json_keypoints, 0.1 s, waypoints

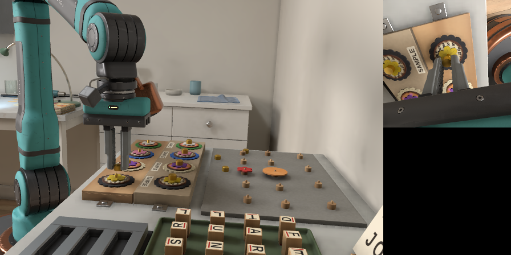R 491 -266 54, 0 0 -100, -97 -25 0, 14. Camera 847 -838 264, -34 92 -21, 93 36 3
{"arm": {"points": [490.3, -266.3, 174.3, 507.2, -261.5, 54.3, 474.1, -270.1, 54.2]}}

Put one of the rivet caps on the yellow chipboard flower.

{"arm": {"points": [488.3, -267.5, 172.3, 502.7, -263.4, 52.3, 474.3, -270.8, 52.3]}}
